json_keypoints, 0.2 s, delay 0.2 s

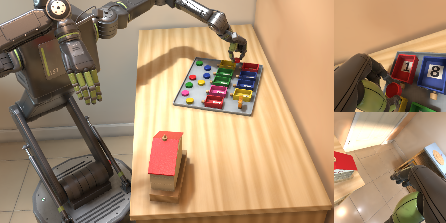R 455 -85 360, 0 0 -100, 99 -17 0, 96, tips 15 -12 123, 21 106 124, 4 106 125, -13 107 122, -28 104 102. L 296 710 69, -1 0 -100, -19 -98 1, 12, tips 15 -28 124, 16 -67 125, 7 -45 63, -10 -42 56, -22 -42 51. Base. Camera 1354 -496 1000, -63 48 -61, 63 78 -4
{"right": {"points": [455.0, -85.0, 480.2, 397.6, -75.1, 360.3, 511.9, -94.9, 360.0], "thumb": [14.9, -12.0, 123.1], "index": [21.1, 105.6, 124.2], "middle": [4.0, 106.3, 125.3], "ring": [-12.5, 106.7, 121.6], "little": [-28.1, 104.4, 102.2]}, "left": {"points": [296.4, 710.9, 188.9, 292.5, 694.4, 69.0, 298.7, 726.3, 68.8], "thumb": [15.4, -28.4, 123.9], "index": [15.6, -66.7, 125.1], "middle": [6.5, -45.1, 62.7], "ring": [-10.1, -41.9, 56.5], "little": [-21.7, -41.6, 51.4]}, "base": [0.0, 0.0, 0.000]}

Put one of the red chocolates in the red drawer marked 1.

{"right": {"points": [455.7, -85.0, 479.9, 398.2, -75.0, 360.0, 512.5, -94.9, 359.7]}, "left": {"points": [335.1, 754.8, 177.3, 331.7, 746.5, 57.2, 339.4, 764.9, 57.4], "thumb": [16.3, -40.8, 121.1], "index": [17.2, -53.8, 121.7], "middle": [6.6, -44.5, 62.4], "ring": [-10.4, -41.5, 56.9], "little": [-21.1, -40.7, 52.0]}}
